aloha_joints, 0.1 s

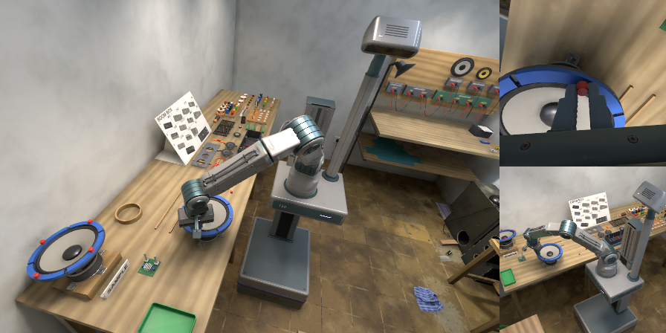R joints 11 43 -40 90 17 59 -82, 465 -365 141, -18 -10 -98, 50 -87 0, 12. Torso joints 506. Base. Camera 944 -131 848, -78 -11 -62, -22 97 10
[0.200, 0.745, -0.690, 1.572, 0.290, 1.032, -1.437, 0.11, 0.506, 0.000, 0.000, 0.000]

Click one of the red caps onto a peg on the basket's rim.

[0.201, 0.748, -0.688, 1.573, 0.291, 1.028, -1.437, 0.00, 0.506, 0.000, 0.000, 0.000]
